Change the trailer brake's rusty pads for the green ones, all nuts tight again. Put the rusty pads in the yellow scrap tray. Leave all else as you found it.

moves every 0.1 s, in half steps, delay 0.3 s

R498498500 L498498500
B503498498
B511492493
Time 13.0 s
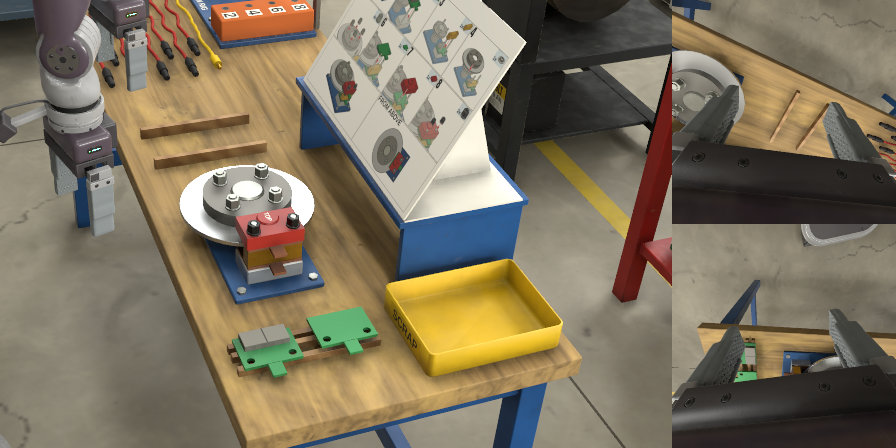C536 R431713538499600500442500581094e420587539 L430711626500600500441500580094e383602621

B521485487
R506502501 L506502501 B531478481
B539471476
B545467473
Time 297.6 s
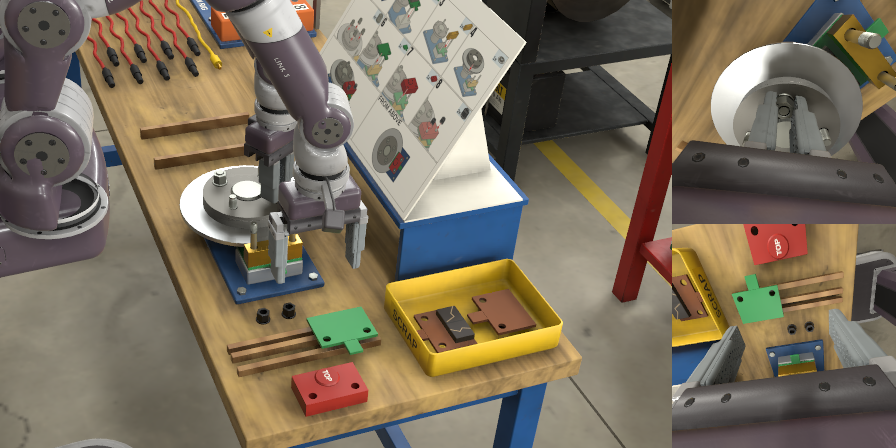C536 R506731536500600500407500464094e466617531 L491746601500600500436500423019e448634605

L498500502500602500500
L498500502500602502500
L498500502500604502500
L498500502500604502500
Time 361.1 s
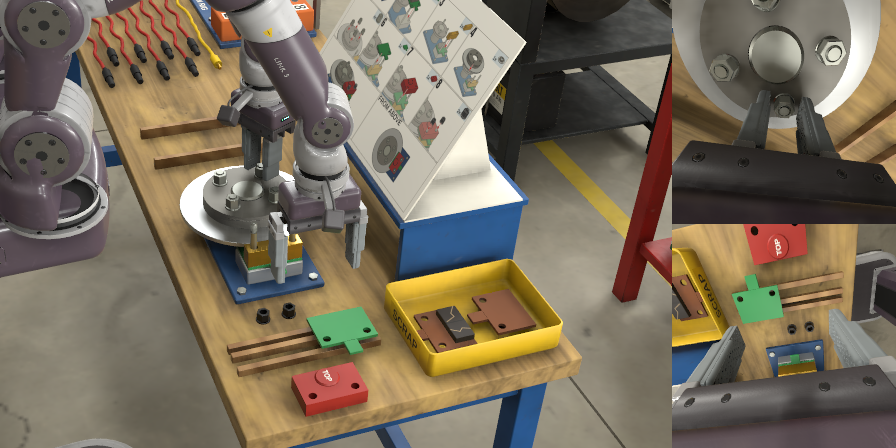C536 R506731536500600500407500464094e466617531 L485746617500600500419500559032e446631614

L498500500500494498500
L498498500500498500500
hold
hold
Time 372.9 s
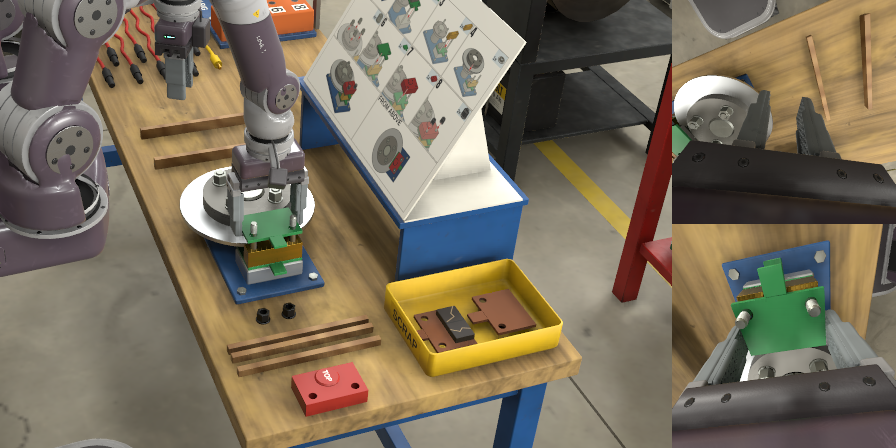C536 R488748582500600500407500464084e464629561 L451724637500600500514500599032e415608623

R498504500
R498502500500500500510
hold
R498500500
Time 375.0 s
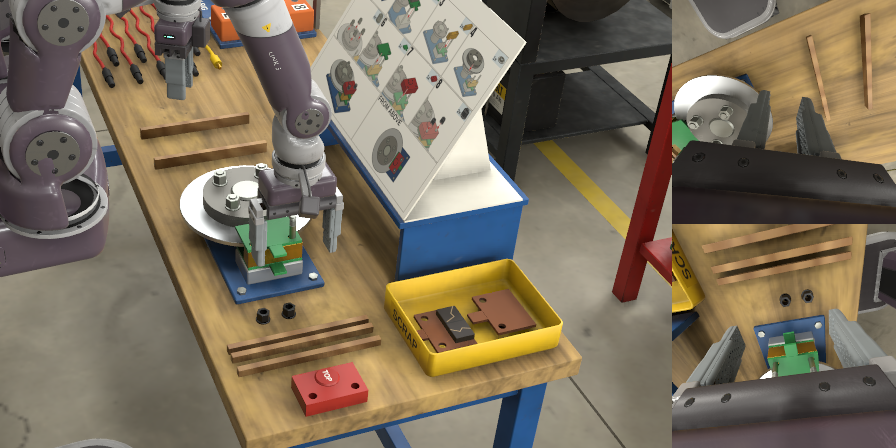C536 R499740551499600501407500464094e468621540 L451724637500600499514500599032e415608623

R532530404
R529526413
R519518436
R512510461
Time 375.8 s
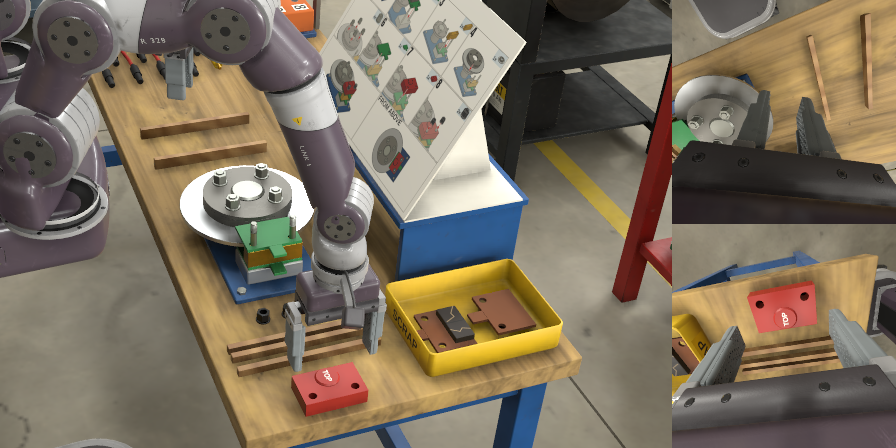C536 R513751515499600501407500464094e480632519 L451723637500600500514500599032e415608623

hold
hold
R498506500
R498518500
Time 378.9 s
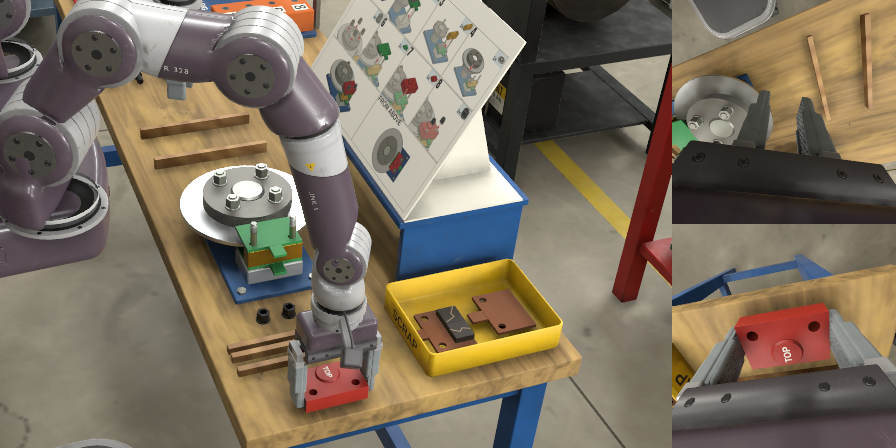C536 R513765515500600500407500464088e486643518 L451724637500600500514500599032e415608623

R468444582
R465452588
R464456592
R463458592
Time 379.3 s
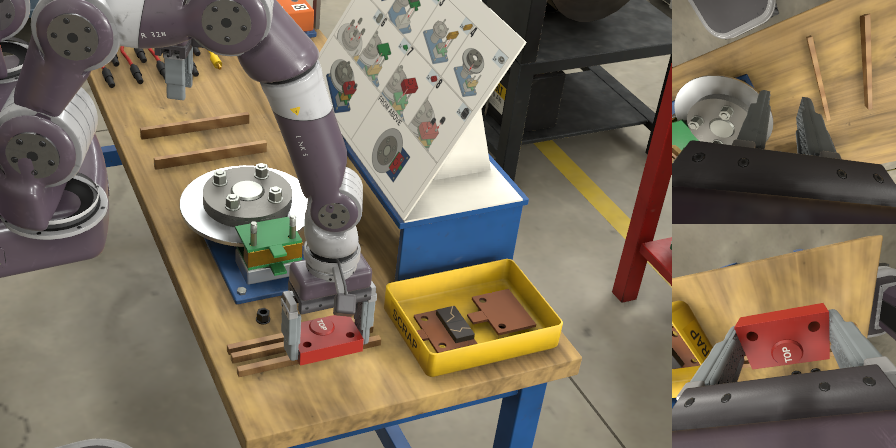C536 R510749524501600500407500464088e478629525 L451723637500600500514500599032e415608623

R463462592
R464462596
R462464594
R463464592
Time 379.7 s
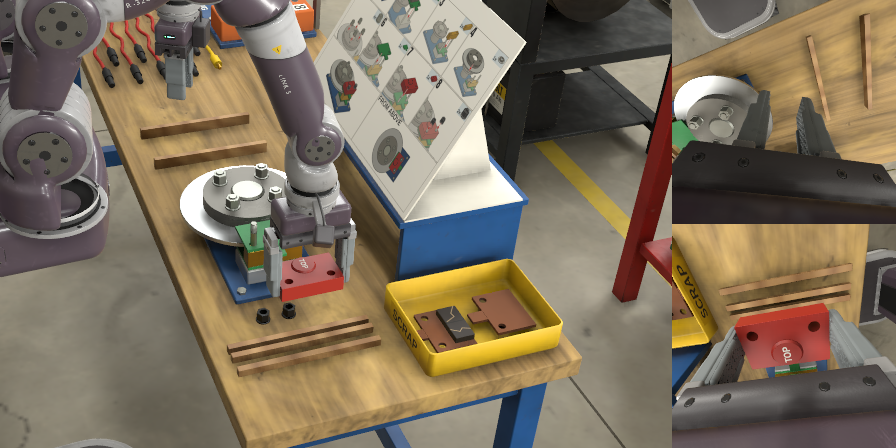C536 R502740543500600499407500464088e469621536 L451723637500600500514500599032e415608623

R465468588
R469472576
R478478557
R485486534
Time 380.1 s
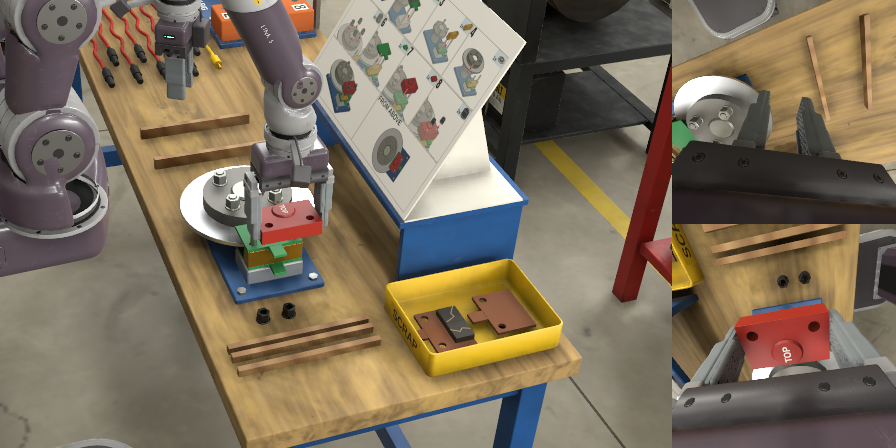C536 R495733563501600499407500464088e461617546 L451724637500600500514500599032e415608623

R492492515
hold
hold
hold
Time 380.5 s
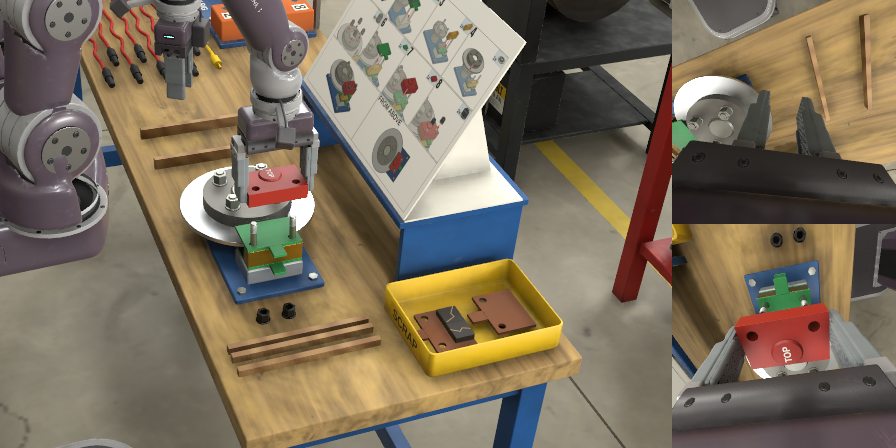C536 R490729576500600499407500464088e457615551 L451724638500600500514500599032e415608623

R498508500
R498518500
R500528500
R500532500
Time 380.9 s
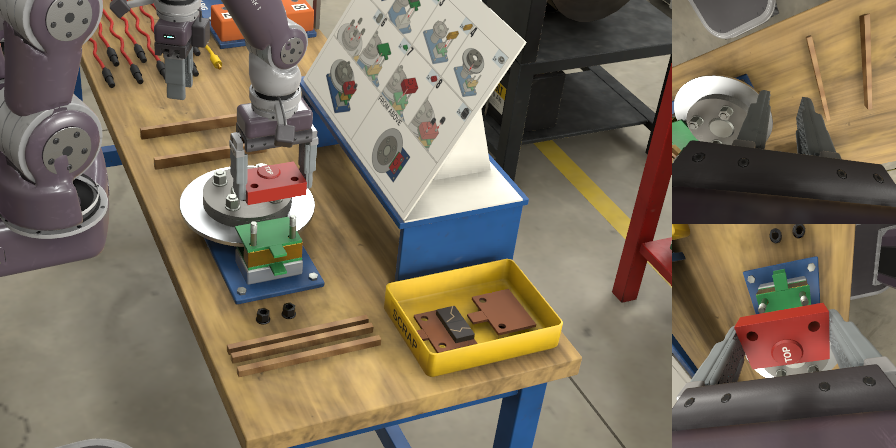C536 R490728577500600500407500464088e457615551 L451723637500600500514500599032e415608623

R498530500e509524507 Le502500500
R496520499
R496508497
hold
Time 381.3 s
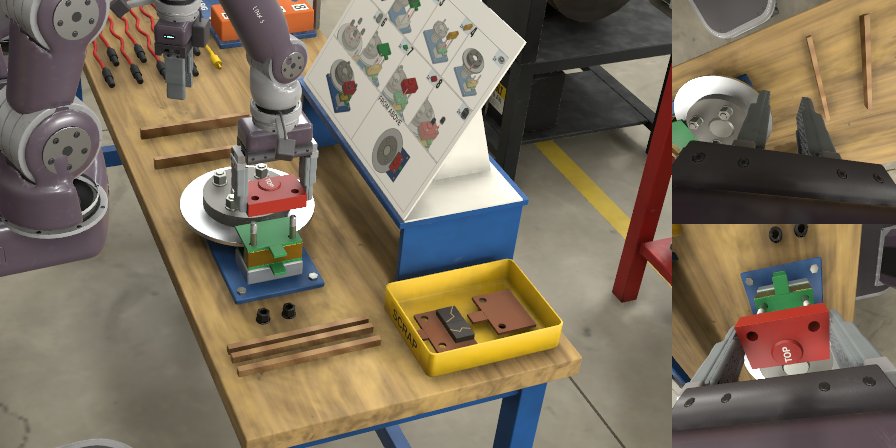C536 R490734577500600500407500464088e460619554 L451724637500600500514500599032e415608623

hold
hold
R498502500
R498506500
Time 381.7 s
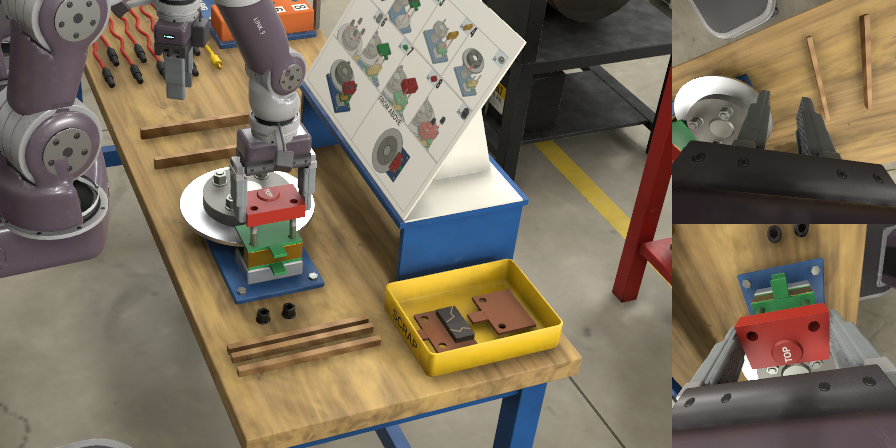C536 R490738577500600500407500464088e461622554 L451723637500600500514500599032e415608623

R498508500
R498506500
R498502500
hold
hold
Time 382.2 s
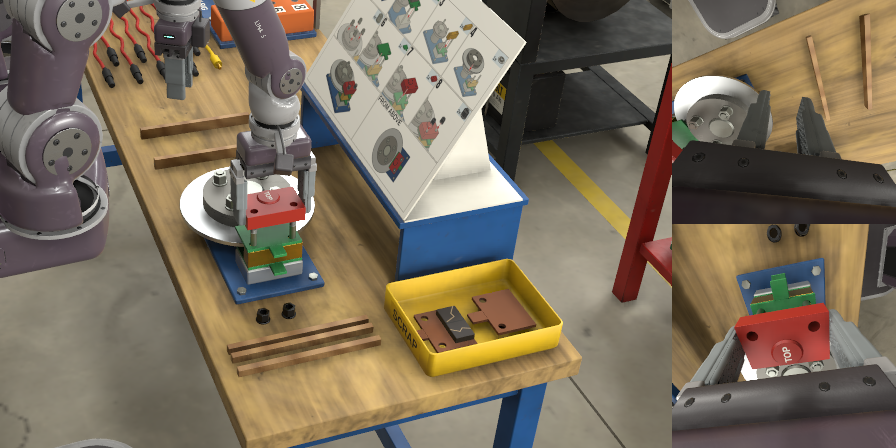C536 R490740577500600500407500464088e461623555 L451724637500600500514500599032e415608623

R500508500
R500520500
R498526500
R498526498
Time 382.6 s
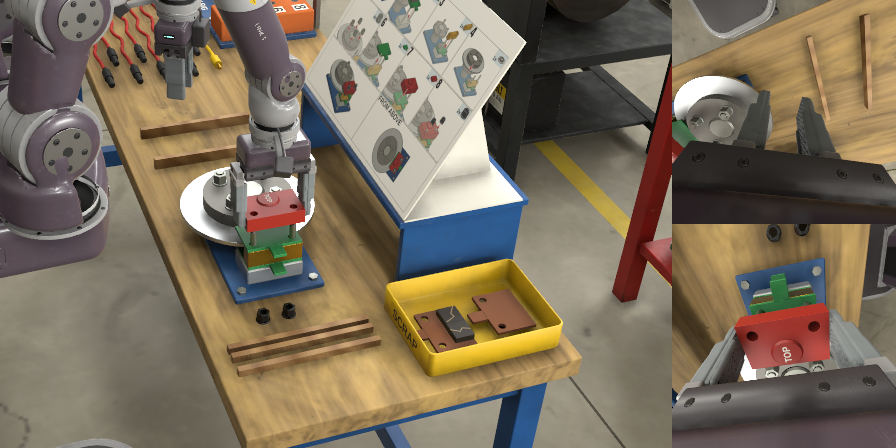C536 R490741577500600500407500464088e462623555 L451724637500600500514500599032e415608623

R498520498
R498512500
R498506500
R498502498500500500510
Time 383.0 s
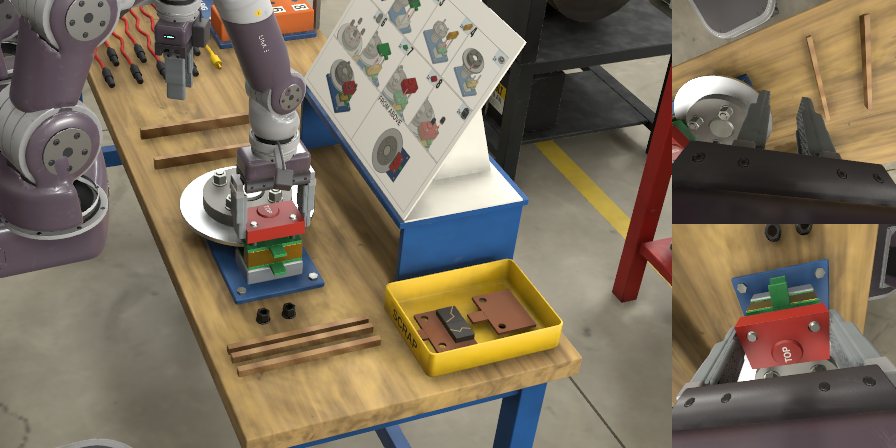C536 R490746577500600500407500464088e464627557 L451724638500600500514500599032e415608623

R498500498
hold
hold
hold
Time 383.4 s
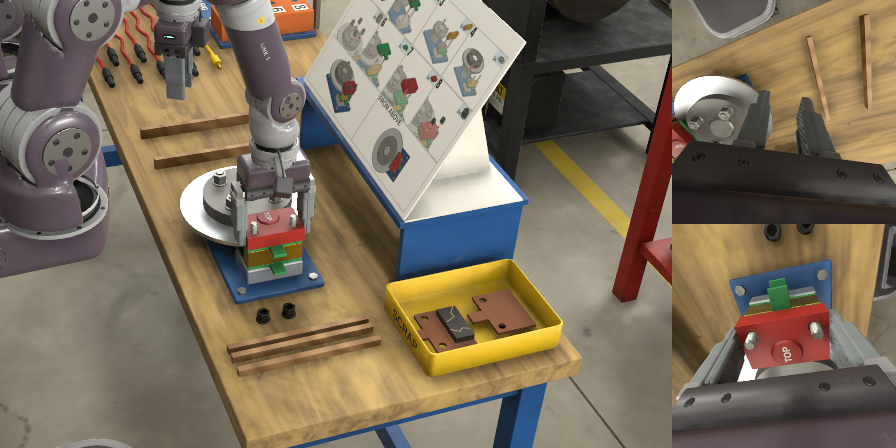C536 R490749577500600500407500464094e465629558 L451723637500600500514500599032e415608623

hold
R498488500
R498472500
R498450498500502500500
R497432492500512500500
R496438475500544500500
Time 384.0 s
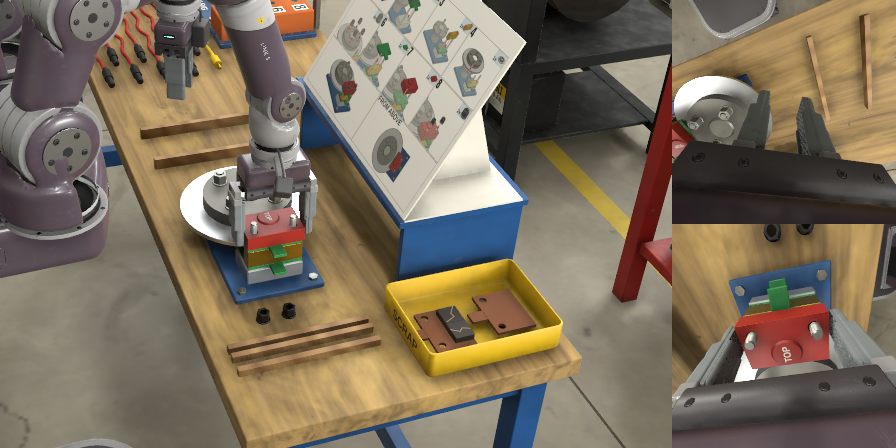C536 R490748577500600500407500464094e465628558 L451724637500600500514500599032e415608623

R496452457500578500500
R494470441500594502500
R494486432500598502500
R494504430500598500500
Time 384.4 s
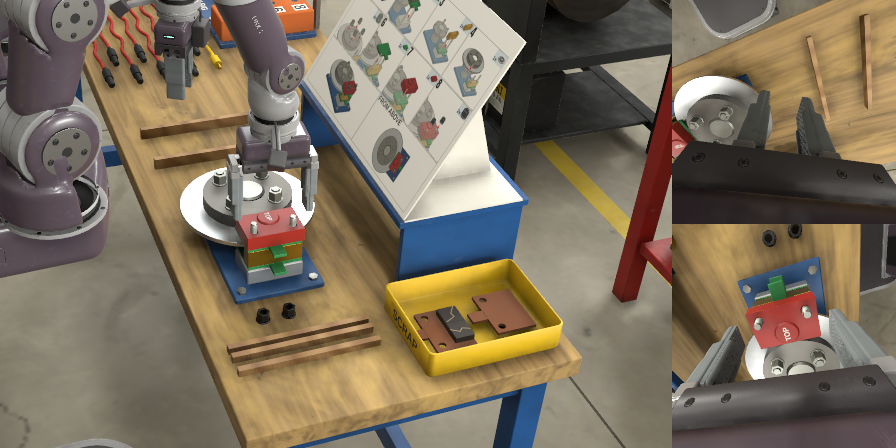C536 R490736575500600500402500479094e459620552 L451724638500600500514500599032e415608623

R493520434500598500460
R496538447498596502460
R496554461498590502460
R497564477500564500500
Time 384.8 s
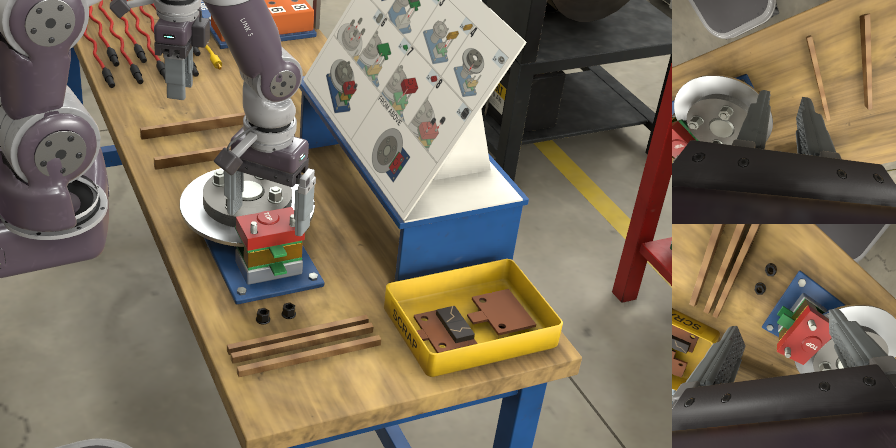C536 R489733561500600501413500550094e457615544 L451724637500600499514500599032e415608623

R497568490500532498500
R497554495
R498534498500502498460
R498516500500502500476
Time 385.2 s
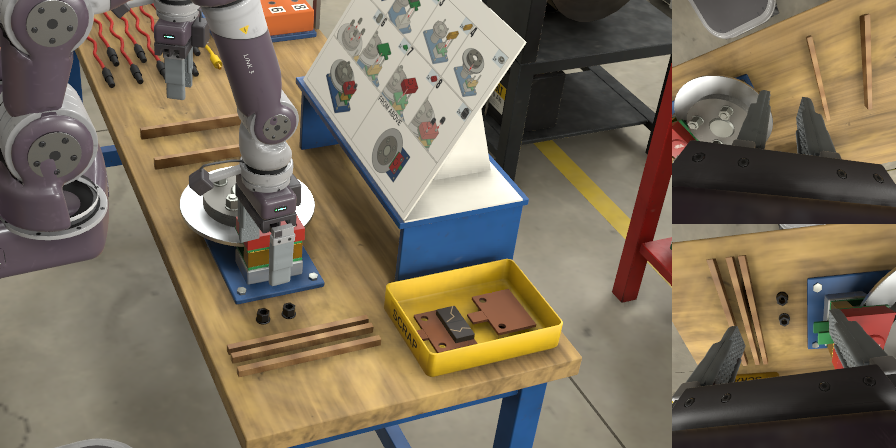C536 R488744553499600500459499591094e464622543 L451723637500600500514500599032e415608623

hold
hold
hold
hold
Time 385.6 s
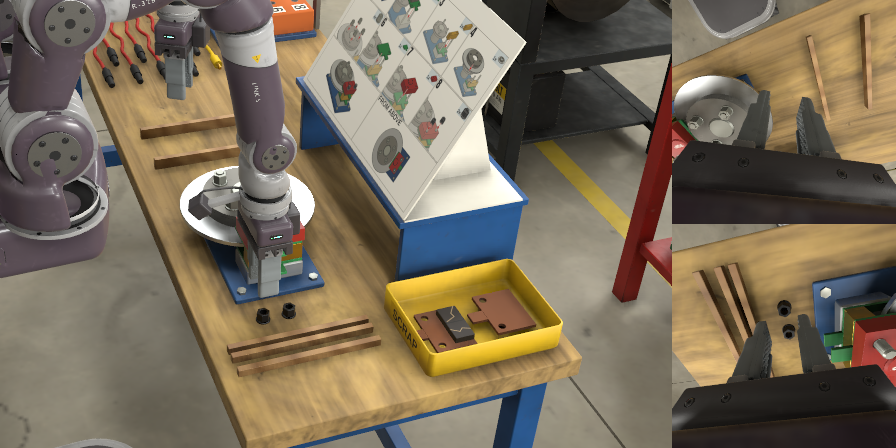C536 R488752552500600500464500593030e469628545 L451724637500600500514500599032e415608623

R498512500500496500500
R498528500
R498548500500496498500
R500558500500494498500
R500550500
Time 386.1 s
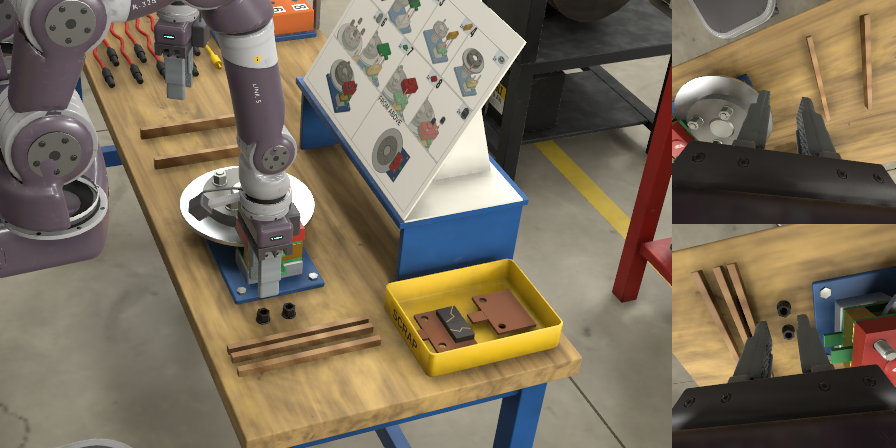C536 R488753552500600500463500593030e470629545 L451723637500600500514500599032e415608623

R500534500
R498516500
hold
R498500498
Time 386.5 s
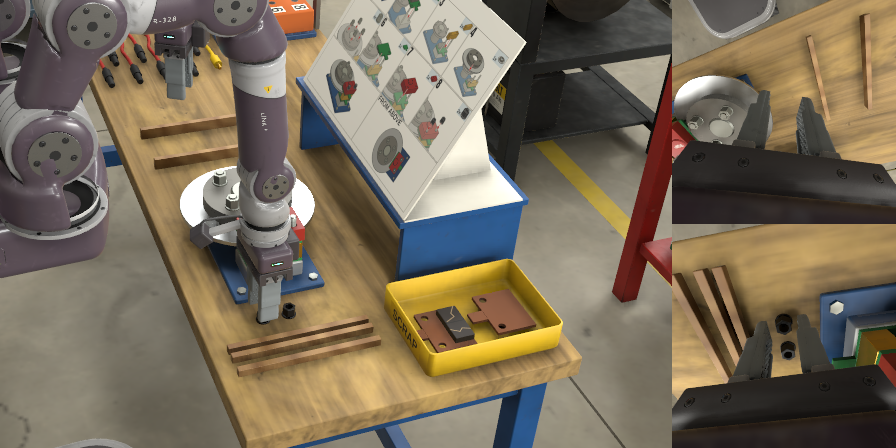C536 R488765552500600500460500592030e476639548 L451724637500600500514500599032e415608623

hold
R498498500500500500470
R498498500
hold
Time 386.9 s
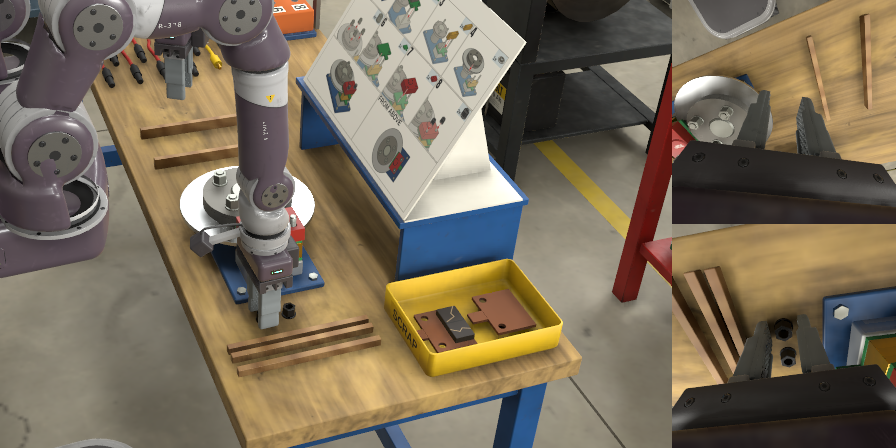C536 R488767553500600500460500592030e477641548 L451723637500600500514500599032e415608623

hold
hold
hold
R498486500
R498472500500498500500
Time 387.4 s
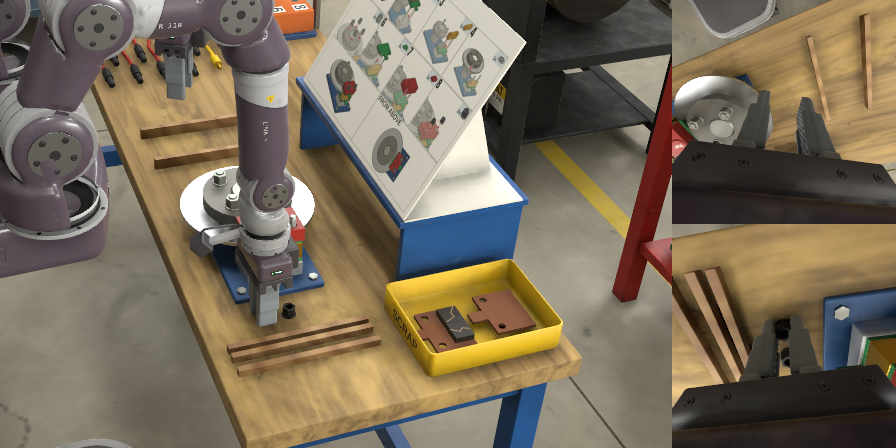C536 R488767552500600500460500592016e477641548 L451723637500600500514500599032e415608623

R498452500500492500500
R498438500500478500500
R498442502500446500500
R497456506500416500500
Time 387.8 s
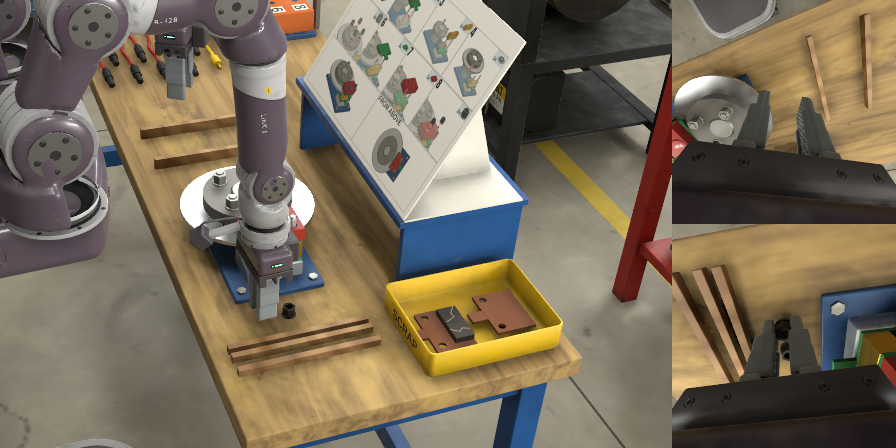C536 R488763552500600500459500591016e475638547 L451724637500600500514500599032e415608623

R499460508498402500500
R497462510498402500500
R494462513500402502500
R494464515500402502500
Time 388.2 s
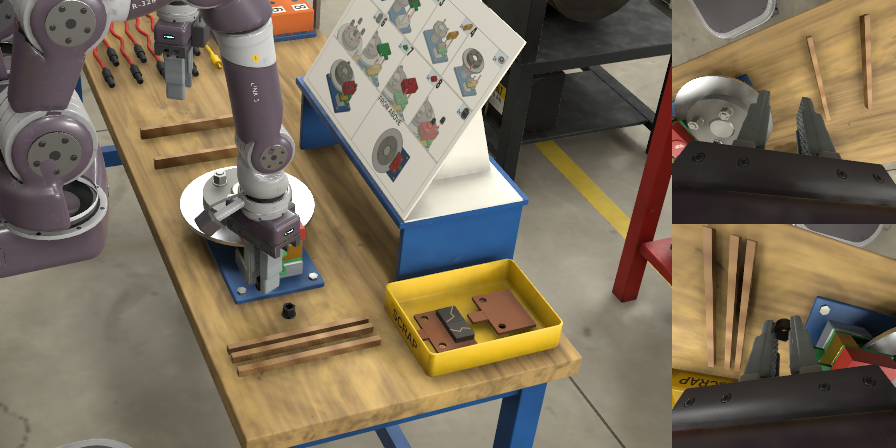C536 R488751553501600500421500562016e469628545 L451723637500600500514500599032e415608623

R495466518500402500500
R493468519500402500500
R493468523500402500500
R492470525500402500500
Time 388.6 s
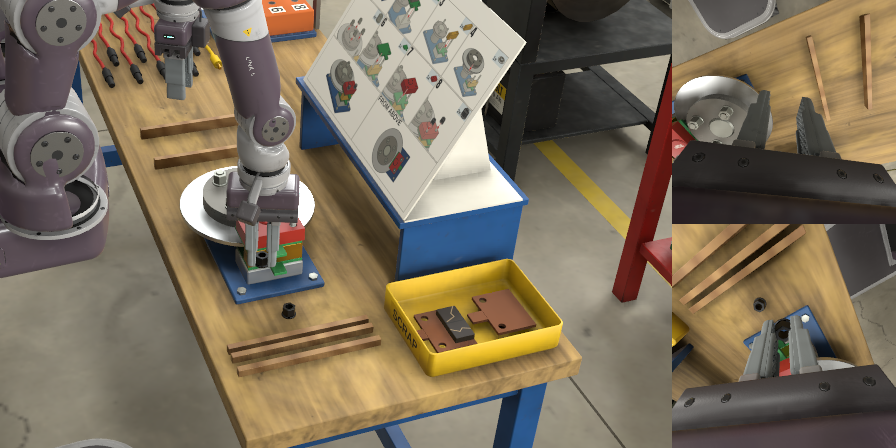C536 R487744556500600500400500490016e464622545 L451724637500600500514500599032e415608623

R492472529500400500500
R490474529500402500500
R492474529502402500500
R491476531502402500500
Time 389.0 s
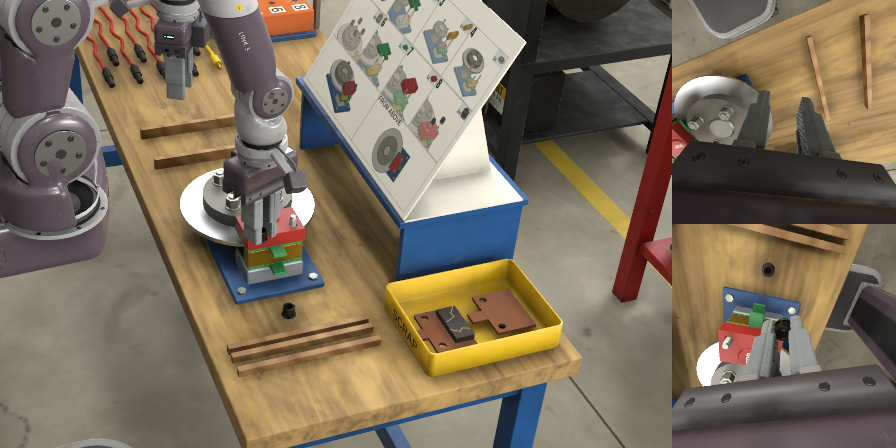C536 R486737562500600500435500424016e459618546 L451724637500600500514500599032e415608623

R492480529500408500500
R492484527500420500500
R493490519500442500500
R496492512502464500500
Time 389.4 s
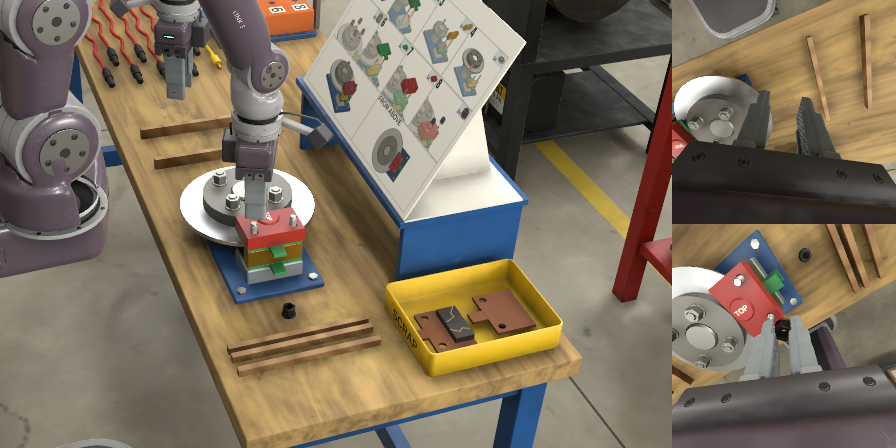C536 R485732569500600500504500400016e455615547 L451723637500600500514500599032e415608623

R497496504502484500500
R498498500
hold
hold
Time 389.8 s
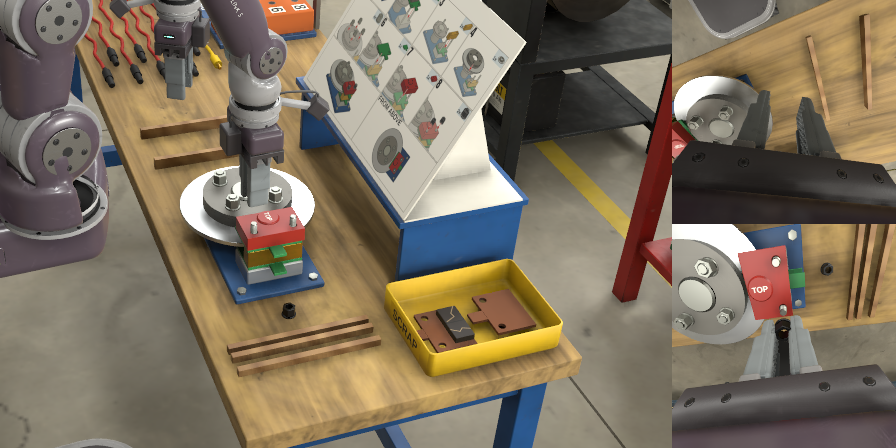C536 R484730573500600500542500409016e454614549 L451724638500600500514500599032e415608623

R498506500
R498516500
R500524500e509520507 Le502500500
R500528500
R498526498
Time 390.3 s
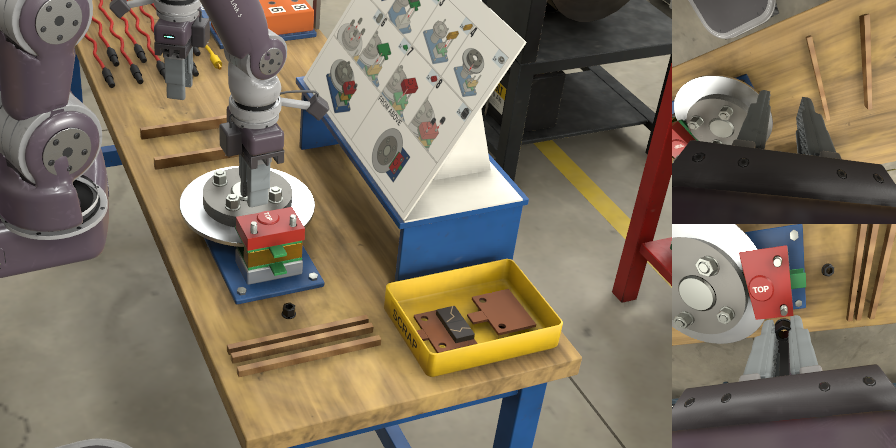C536 R484730573500600500542500409016e454614549 L451723637500600500514500599032e415608623

R496520497
hold
R498500500
hold
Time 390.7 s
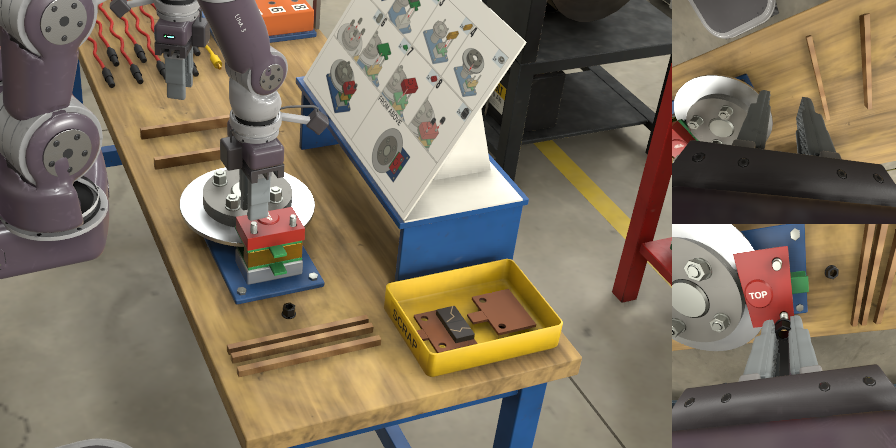C536 R484737573500600500542500409016e457619551 L451723637500600500514500599032e415608623

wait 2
R498500498
R498502498
R498506500
R500508500
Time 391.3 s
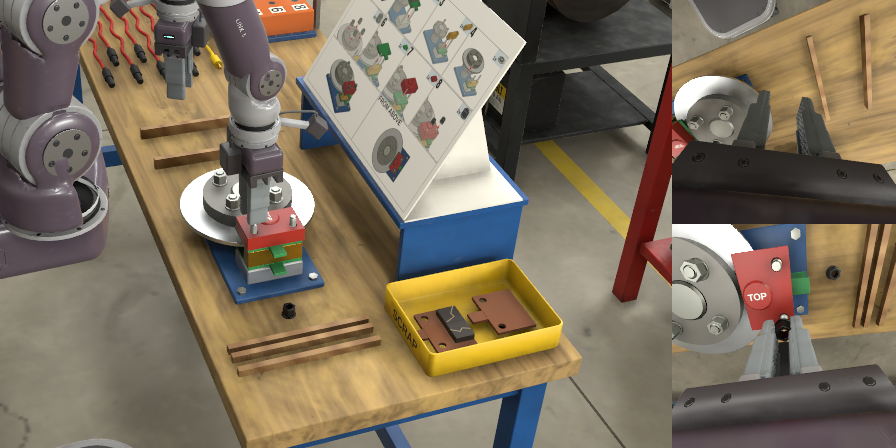C536 R484738573500600500542500409016e457619552 L451724637500600500514500599032e415608623

R500508500
R498508498
R498508498
R498508500
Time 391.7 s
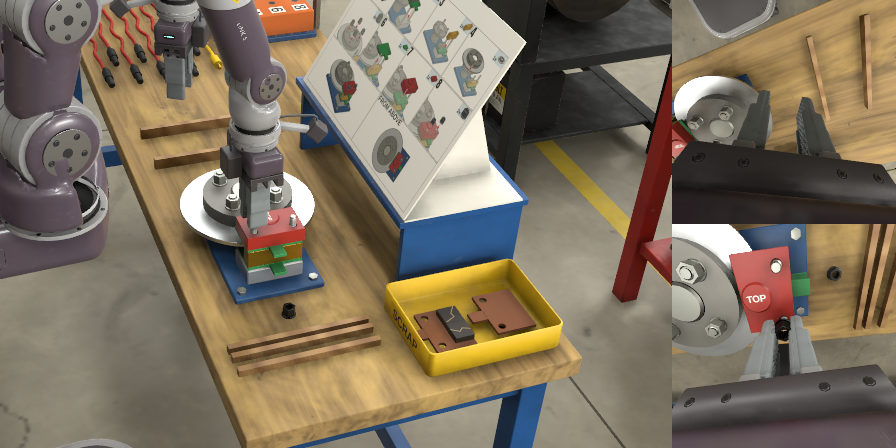C536 R484740573500600500542500409016e458620552 L451724637500600500514500599032e415608623

R498508500
R498506498
hold
hold
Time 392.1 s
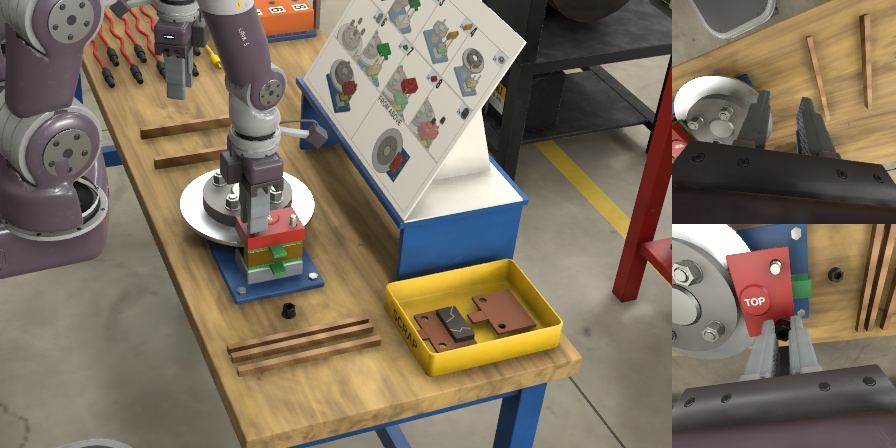C536 R484742573500600500542500409016e459622553 L451724637500600500514500599032e415608623

R498500500500546500500
R498500500500592500500
R498500500500606500500
R498500500500608500500
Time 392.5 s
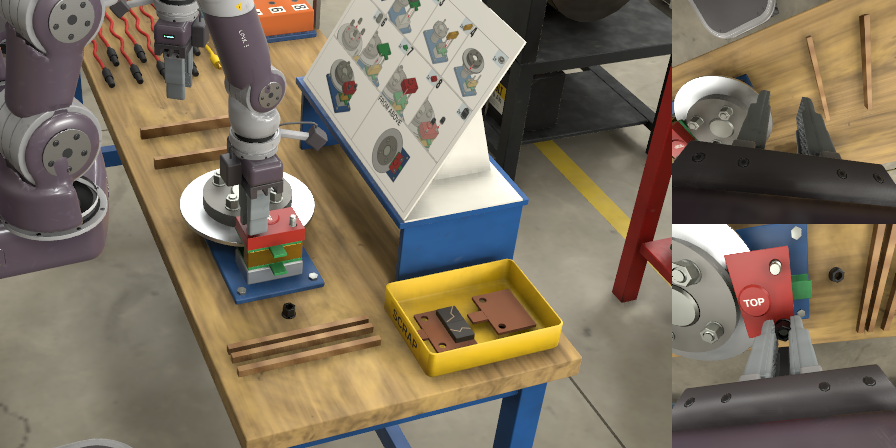C536 R484742573500600500537500407016e460622553 L451724637500600500514500599032e415608623

R498500500500608500500
R498500500500606500500
R498500500502608500500
R498502500502608500500
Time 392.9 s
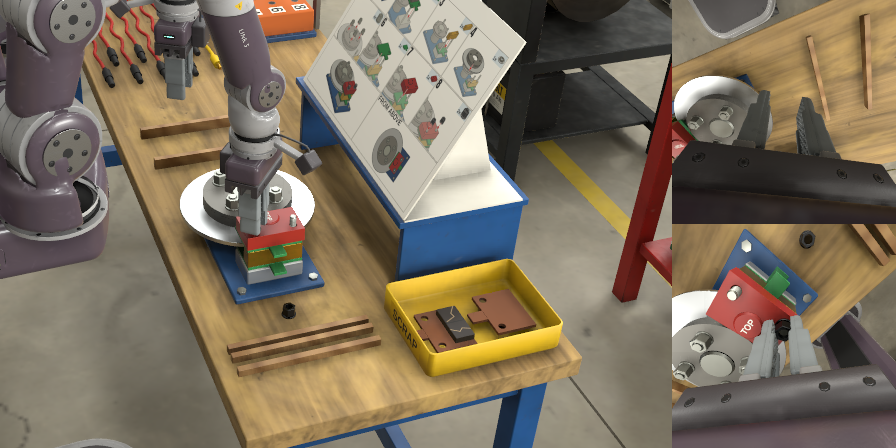C536 R484742573500600500458500409016e459622554 L451724637500600500514500599032e415608623

R498502500502608500500
R498502500502608500500
R498502500502608500500
R498502500502608500500
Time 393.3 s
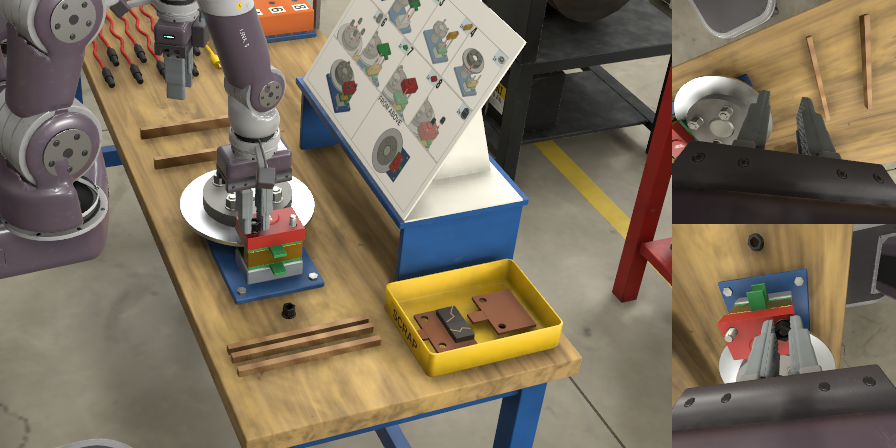C536 R484742573500600500405500470016e460622554 L451723637500600500514500599032e415608623

R498502500502608500500
R498502500502606500500
R498502500502608500500
R498502500502608500500
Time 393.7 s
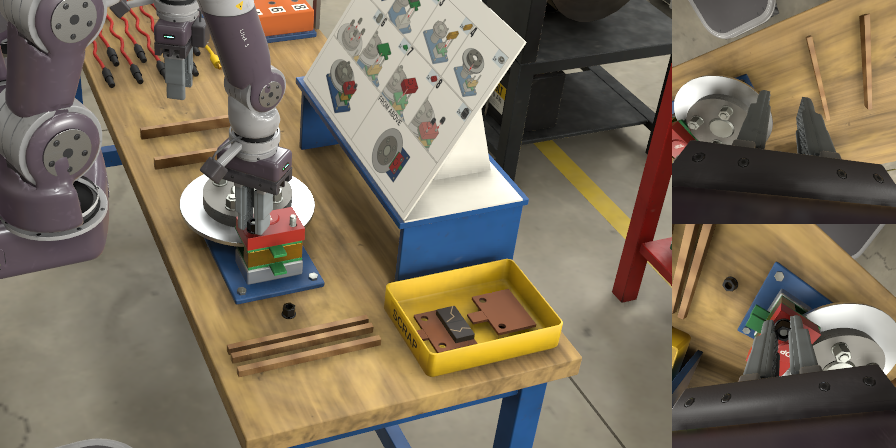C536 R484742573500600500414500550016e460622554 L451724637500600500514500599032e415608623

R498502500502608500500
R498502500502608500500
R498502500502608500500
R498502500502608500500
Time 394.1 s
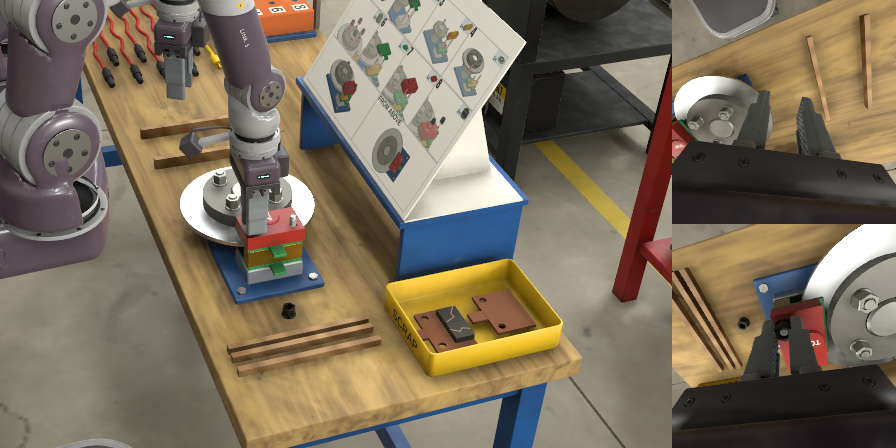C536 R484742573500600500479500598016e460622554 L451724637500600500514500599032e415608623

R500502500502608500500
R500502500502608500500
R500502500502608500500
R500502500502606500500
